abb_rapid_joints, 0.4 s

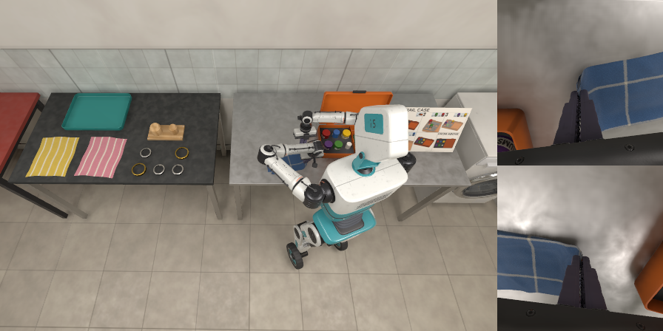R joints 83 3 -98 61 101 -83 -111, 471 24 47, -21 6 -98, -21 -98 -2, 3. L joints 86 23 -105 118 65 -77 88, 383 43 46, 23 -4 -97, 22 98 2, 3. Torso joints 388. Base. Camera -288 673 1530, 45 -17 -87, -36 -93 -1
T_ROB_R: MoveAbsJ [83.3,2.6,-97.9,61.2,100.6,-83.0,-110.5], vmax, fine, tool0;
T_ROB_R: g_MoveTo 3.2;
T_ROB_L: MoveAbsJ [86.3,22.8,-105.2,118.4,65.3,-77.1,87.5], vmax, fine, tool0;
T_ROB_L: g_MoveTo 3.2;
Set_torso [388.0];
Set_base [0.0,0.0,0.0];

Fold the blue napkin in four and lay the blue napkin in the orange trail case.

T_ROB_R: MoveAbsJ [84.5,2.3,-97.8,61.8,100.7,-83.9,-108.7], vmax, fine, tool0;
T_ROB_R: g_MoveTo 5.6;
T_ROB_L: MoveAbsJ [87.3,24.0,-104.0,118.5,68.1,-76.8,85.0], vmax, fine, tool0;
T_ROB_L: g_MoveTo 5.5;
Set_torso [388.8];
